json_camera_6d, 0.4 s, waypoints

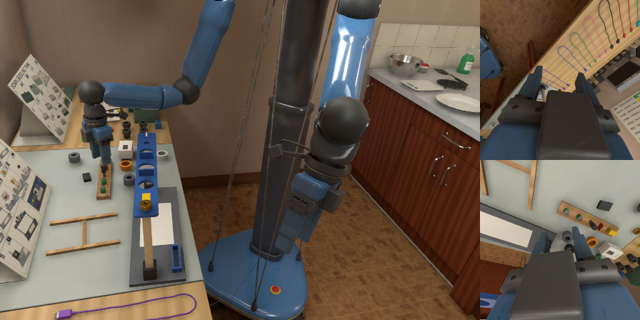R -450 -8 1186, -7 84 53, -75 -40 52, 47. L 97 139 647, -31 91 28, -56 6 -83, 67. Base. Camera 813, 8 -85 -52
{"right": {"position": [-0.450, -0.008, 1.186], "rotation": [-0.652, 0.363, -0.665, -0.754, -0.398, 0.523], "gripper": 0.047}, "left": {"position": [0.097, 0.139, 0.647], "rotation": [0.767, 0.413, -0.490, -0.561, 0.061, -0.826], "gripper": 0.067}, "base": [0.000, 0.000, 0.000]}

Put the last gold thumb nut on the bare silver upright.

{"right": {"position": [-0.532, -0.035, 1.311], "rotation": [-0.765, 0.294, -0.574, -0.640, -0.446, 0.625], "gripper": 0.047}, "left": {"position": [0.096, 0.139, 0.647], "rotation": [0.768, 0.413, -0.490, -0.561, 0.062, -0.826], "gripper": 0.067}, "base": [0.000, 0.000, 0.000]}
